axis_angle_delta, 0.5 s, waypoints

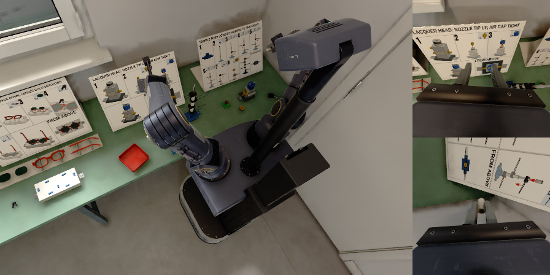R 535 -549 881, 57 -3 -82, 80 24 55, 15. L 469 231 1057, 66 -14 -74, -21 -98 0, 42. Base. Camera -205 460 1949, 34 -31 -89, -50 -86 11

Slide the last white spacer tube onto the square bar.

right position: -2.4 13.7 10.7; rotation: -0.31 0.05 0.95 34.4; gripper: 0.0
left position: 0.0 0.1 0.0; rotation: -0.94 0.35 -0.02 0.1
base: 0.0 0.0 0.0
